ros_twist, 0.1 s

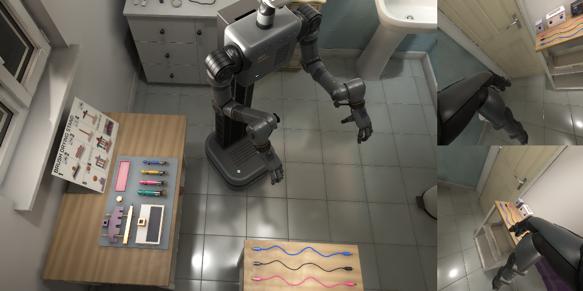R 454 -224 326, 0 0 -100, 100 0 0, 96, tips 17 -13 122, 29 106 123, 6 107 125, -18 107 121. L 516 207 308, 0 0 -100, -100 0 0, 96, tips 17 13 122, 29 -106 123, 6 -107 125, -18 -107 121. Base. Camera 762 -694 1597, -37 24 -90, 56 83 -1

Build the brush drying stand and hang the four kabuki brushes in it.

right_twist: {linear: {x: 0.000, y: 0.000, z: 0.000}, angular: {x: 0.00, y: 0.00, z: 0.00}}
right_gripper: {position: 0.096}
right_thumb: {thumb_x: 0.000, thumb_y: 0.000, thumb_z: 0.000}
right_index: {index_x: 0.000, index_y: 0.000, index_z: 0.000}
right_middle: {middle_x: 0.000, middle_y: 0.000, middle_z: 0.000}
right_ring: {ring_x: 0.000, ring_y: 0.000, ring_z: 0.000}
left_twist: {linear: {x: 0.000, y: 0.000, z: 0.000}, angular: {x: 0.00, y: 0.00, z: 0.00}}
left_gripper: {position: 0.096}
left_thumb: {thumb_x: 0.000, thumb_y: 0.000, thumb_z: 0.000}
left_index: {index_x: 0.000, index_y: 0.000, index_z: 0.000}
left_middle: {middle_x: 0.000, middle_y: 0.000, middle_z: 0.000}
left_ring: {ring_x: 0.000, ring_y: 0.000, ring_z: 0.000}
cmd_vel: {linear: {x: 0.276, y: -0.004}, angular: {z: -0.32}}
